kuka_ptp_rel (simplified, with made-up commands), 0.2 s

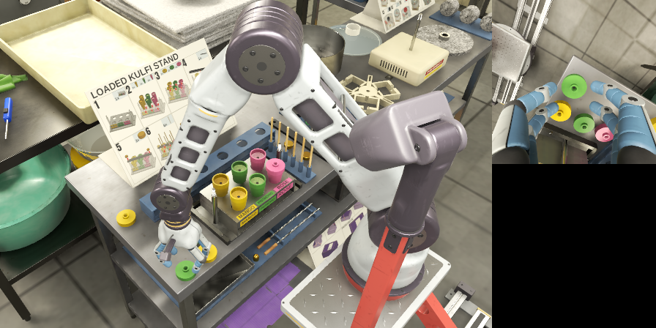R joints -38 34 124 0 22 7, 584 274 56, 0 0 -100, 85 52 0, 50, tips 18 -33 147, 18 33 147, -18 33 147, -18 -34 147. Torso joints 503. Camera 36 609 992, 51 -50 -70, -70 -72 0

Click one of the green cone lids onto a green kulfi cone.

PTP_REL {A1 -0.07, A2 0.51, A3 0.07, A4 -0.11, A5 -0.52, A6 1.17}
GRIP(50.8)
